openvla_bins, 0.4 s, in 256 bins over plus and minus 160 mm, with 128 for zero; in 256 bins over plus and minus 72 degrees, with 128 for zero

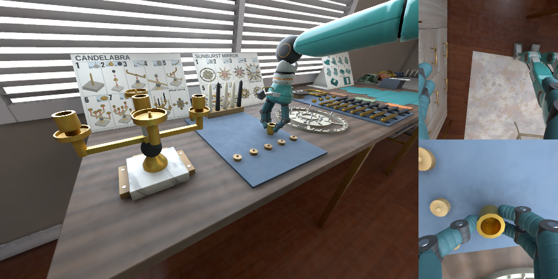R 225 -48 552, -1 87 50, -37 -46 80, 21, tips 0 -19 144, 12 19 146, -12 20 146. L -452 25 -282, 0 87 50, 83 -28 48, 126, tips 0 75 145, 12 -74 147, -12 -74 147. Base. Head -34 30. Camera 277, 0 -87 -50

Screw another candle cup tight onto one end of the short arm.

127 105 113 128 116 121 13 128 128 128 128 128 128 128 127 128 128 128 128 128 128 128 255 128 128 128 128 128 128 128 128 128 128 128 128 128 128
